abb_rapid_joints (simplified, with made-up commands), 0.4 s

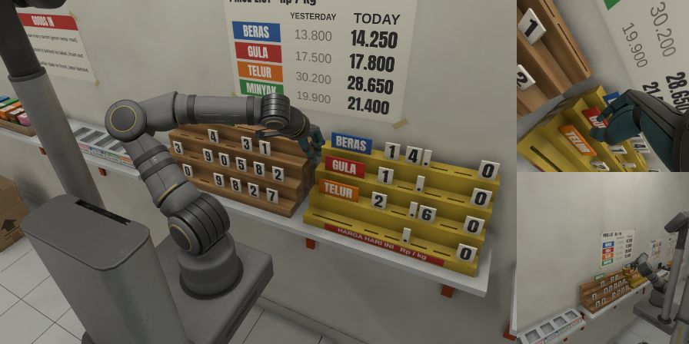R joints -82 54 -125 135 77 55 -78, 399 -116 1056, 7 -27 -96, 100 -4 8, 6, tips 13 26 104, 13 53 106, 6 36 62. Torso joints 541. Base. Camera -345 -439 1585, 68 46 -57, 51 -86 -9
MoveAbsJ [-81.6,53.9,-124.8,134.9,77.0,54.7,-78.1], v10, fine, tool0;
g_MoveTo 5.9;
Set_thumb [12.6,25.9,104.4];
Set_index [13.1,52.5,105.9];
Set_middle [5.5,36.3,62.2];
Set_torso [541.4];
Set_base [0.0,0.0,0.0];

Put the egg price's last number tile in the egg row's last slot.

MoveAbsJ [-97.3,68.8,-125.6,136.7,74.8,60.9,-54.4], v300, fine, tool0;
g_MoveTo 6.0;
Set_thumb [12.5,25.6,104.5];
Set_middle [5.5,36.2,61.7];
Set_base [0.1,0.0,0.0];
